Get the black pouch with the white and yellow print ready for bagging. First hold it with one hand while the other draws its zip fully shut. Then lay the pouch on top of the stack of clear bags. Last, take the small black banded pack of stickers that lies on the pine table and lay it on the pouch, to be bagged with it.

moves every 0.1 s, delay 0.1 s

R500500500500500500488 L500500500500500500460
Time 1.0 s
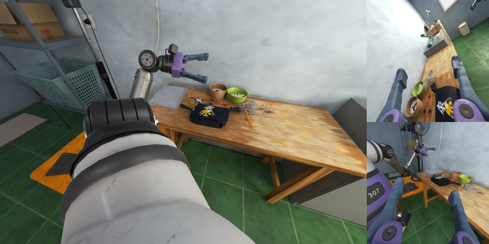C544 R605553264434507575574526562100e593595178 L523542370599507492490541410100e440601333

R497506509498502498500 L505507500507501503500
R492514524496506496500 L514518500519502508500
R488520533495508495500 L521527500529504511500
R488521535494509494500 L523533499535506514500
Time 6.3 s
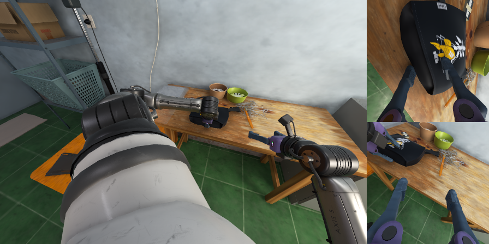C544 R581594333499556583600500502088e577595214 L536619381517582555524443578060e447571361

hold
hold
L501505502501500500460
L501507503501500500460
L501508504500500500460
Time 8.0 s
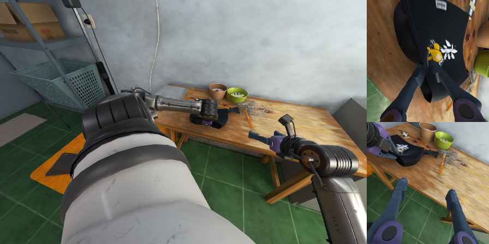C543 R581594333499556583600500502088e577595214 L536622383517582555525442578009e447573360

L500501500500500500495
L500501500
hold
hold
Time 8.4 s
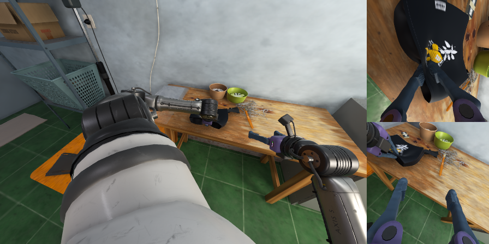C543 R581594333499556583600500502088e577595214 L536622383517582555524442578003e447573360

hold
L501499490
L503497480500501500500
L504498475500502500500
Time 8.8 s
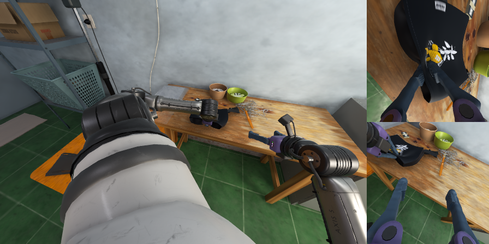C544 R581594333499556583600500502088e577595214 L536622381517582555525442578003e447573360

L504499475500503500500
L504500474500503500500
L504500475500502500500
L504500474499502500500
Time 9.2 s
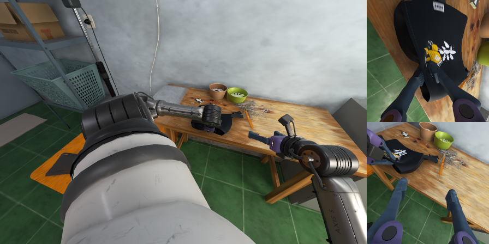C544 R581594333499556583600500502088e577595214 L538621369519582554527442577003e449578358

L504500474500502500500
L504501474500503500500
L504501476
L503500486500501500500
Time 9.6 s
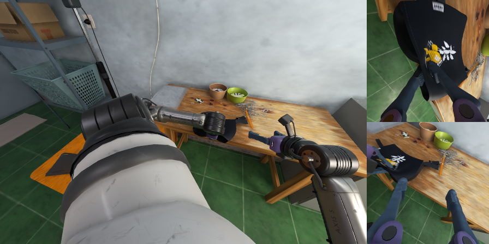C543 R581594333499556583600500502088e577595214 L540621358521582553530442576003e453584356

hold
L500500500
hold
L500500500500500500540
L500500500500500500540
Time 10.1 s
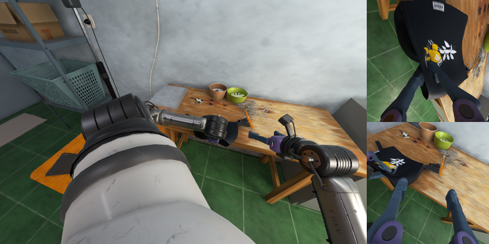C544 R581594333499556583600500502088e577595214 L540621354522582553531442576003e455586355

L500500500500500500540
L500500500500500500540
L500500501500500500540
L500501501500500500526
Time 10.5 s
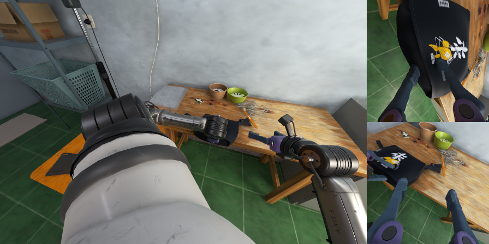C544 R581594333499556583600500502088e577595214 L540621354522582553531442576045e455586355

L500501500
hold
L500497499499500500500
L499487496497500501500
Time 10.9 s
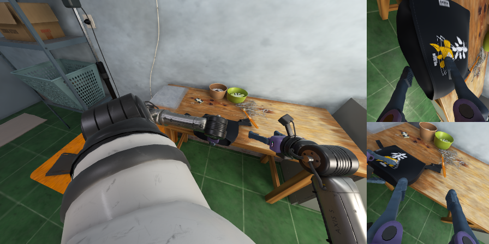C544 R581594333499556583600500502088e577595214 L540621354522582553531442576071e455586355

L498476494495501503500
L497473497494504505500
L497476502493507506500
L497480508493513509500
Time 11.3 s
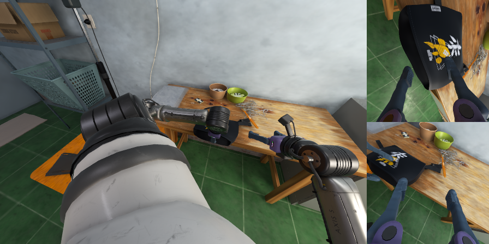C543 R581594333499556583600500502088e577595214 L540613352520586547535449578071e457583357

L497483514494519512500
L498487519494522513500
L499491520493522512500
L500495522495523510500
